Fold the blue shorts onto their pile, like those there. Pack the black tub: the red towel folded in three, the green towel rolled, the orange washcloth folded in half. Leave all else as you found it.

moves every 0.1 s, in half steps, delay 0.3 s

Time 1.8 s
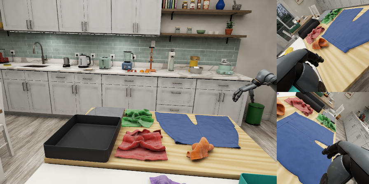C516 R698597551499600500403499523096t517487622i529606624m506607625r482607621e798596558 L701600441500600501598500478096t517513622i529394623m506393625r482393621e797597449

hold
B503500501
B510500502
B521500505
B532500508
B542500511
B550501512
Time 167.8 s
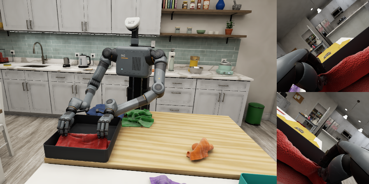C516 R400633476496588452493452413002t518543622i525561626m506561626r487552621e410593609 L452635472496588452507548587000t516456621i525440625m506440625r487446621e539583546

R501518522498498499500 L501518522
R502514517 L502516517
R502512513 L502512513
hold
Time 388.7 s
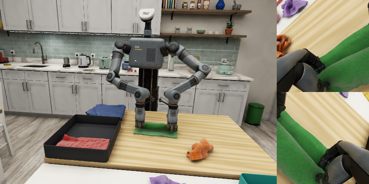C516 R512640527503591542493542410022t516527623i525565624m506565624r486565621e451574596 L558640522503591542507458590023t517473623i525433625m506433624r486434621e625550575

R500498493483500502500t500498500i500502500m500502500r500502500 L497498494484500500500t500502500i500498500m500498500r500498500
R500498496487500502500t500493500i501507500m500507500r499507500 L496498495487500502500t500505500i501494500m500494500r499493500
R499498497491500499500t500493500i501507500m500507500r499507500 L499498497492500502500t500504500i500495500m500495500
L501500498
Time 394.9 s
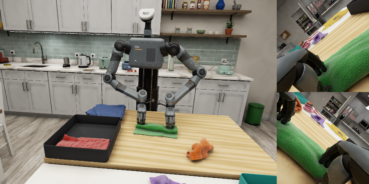C516 R514643542498597478493478403035t517521624i526572625m506572625r485573621e441580620 L559645531498598478508522597034t517478623i526428624m506428624r485428621e629558604

R498504499500502500500t500505499i500496499m500499499r501493500 L498502499t500497500m500501500r501506500
Rt500502500i500498500m500498500r500498500 Lt500490498i500505499m500503499
R498502499 Lt501484496i499509498m500505498
L500504500t501485497i499509498m500505499r500503500
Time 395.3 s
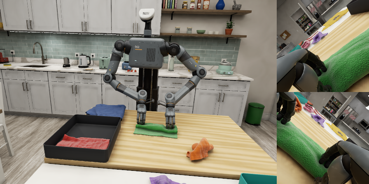C516 R514644542498597478493478403031t517523623i526570625m506571624r485570621e441580620 L559645531498597478508522597032t517477623i526429624m506429624r485430621e629559604

R500504500 Lt501492499i500506499
R500504500 Lt500500501i500502500r500503500
L500502500t499504502m500502501r500504500
Ri500500499 L500504500t499505502i500500501
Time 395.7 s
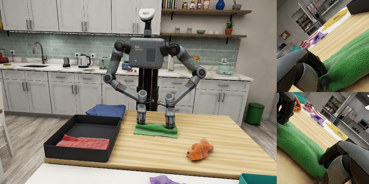C516 R514644542498597478492477403030t517524624i526570625m506570625r485570621e441580620 L558645531498597478508522597012t518463620i525436623m506433623r486434621e629559604

Lr500503500
R500504500 Lt500503501r500503500
Lm500502500
Rt500502500i500499500m500497500r500498500 Lt500502500
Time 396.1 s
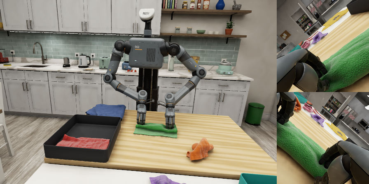C516 R514644541498597477492477403030t517523624i526570624m506570624r485570621e441580620 L558645531498597478508522597015t517467622i525436624m506434624r486438621e628559604

Rt500504499i500500501m500499500r500495500 L501504498t499503500i500499500m500501500r500499500
R499504497t501511498i500496500m500497500 Lt499505501i500497501m500498500r500496500
Rt502517495i499492498m500495498 Lt499505501i500496501m500497500r499493500
Rt502516496i499491498m500494499r500498500 Lt500502501i500498501m500499501r500496500
Rt501512496i499492498m500494498r500498500 L501504498r500497500
Rr500498500 Lt500498500i500502500m500502500r500501500
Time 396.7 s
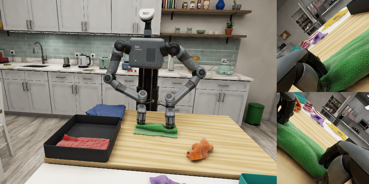C516 R514644541498597477492477403023t517530623i526569624m506569625r486566621e441580620 L558645531498597478508522597020t517471623i525436624m506434624r486437621e628559604

R498504499t500509497i499493498m500494498r500498500 L500504496t500495499r501506500
Rt500508498 Lt501489498i500506499m500503499
Rm500494499r500498500 Lt501484496i499508498m500504499
R500504500i500494499 Lt501488496r500503500
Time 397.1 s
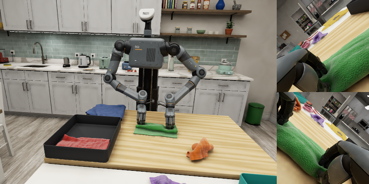C516 R514644541498597477492477403013t518537620i525566624m506568624r486564621e441580620 L558645531498597478508522597020t517472624i525436625m506434625r486435621e628559603

Rt500506498i499493499m500495499 Lt500494498i500505498r500503500
R500504500t500507498m500495499r500498500 Li500505499
Ri499493498m500494499 Lt501493498i500506498m500503499
Rt500508498i499493498r500497499 Lt501491497i499507498m500504499
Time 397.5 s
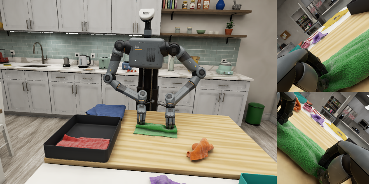C516 R514644541498597477492477403008t518540620i525564623m506565624r486563621e441580620 L558646530498597478508522597008t517462622i525439624m506437624r486440621e628559603

R500504500i499492498m500494498 Lt501489497i499508498m500505499
Rm500494498 L501504498r500502499
R499504497t501509497i499492498r500498500 Lt501489496i499509497
Rm500493498r500498500 Lt501488496i499510497m500506498r500503500
Rr500498500 L501506498
Rt501510497i499492498r500498500
